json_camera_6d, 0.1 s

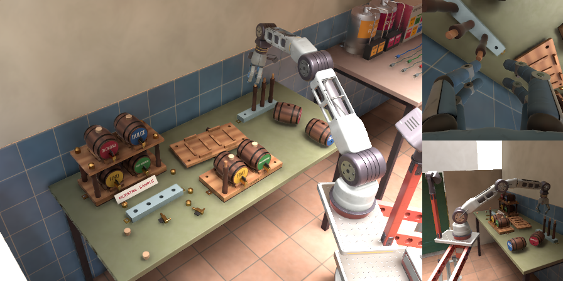R 207 -305 2123, -18 76 63, -10 62 -78, 37, tips 18 -27 146, 18 26 146, -18 26 146, -18 -26 146. Base. Camera 1329, 0 -78 -63
{"arm": {"position": [0.207, -0.305, 2.123], "rotation": [0.979, 0.200, 0.037, -0.097, 0.620, -0.778], "gripper": 0.037, "thumb": [0.018, -0.027, 0.146], "index": [0.018, 0.026, 0.146], "middle": [-0.018, 0.026, 0.146], "ring": [-0.018, -0.026, 0.146]}, "base": [0.000, 0.000, 0.000]}

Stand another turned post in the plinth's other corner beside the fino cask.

{"arm": {"position": [0.213, -0.311, 2.146], "rotation": [0.979, 0.201, 0.037, -0.099, 0.624, -0.775], "gripper": 0.036, "thumb": [0.018, -0.027, 0.146], "index": [0.018, 0.026, 0.146], "middle": [-0.018, 0.026, 0.146], "ring": [-0.018, -0.027, 0.146]}, "base": [0.000, 0.000, 0.000]}
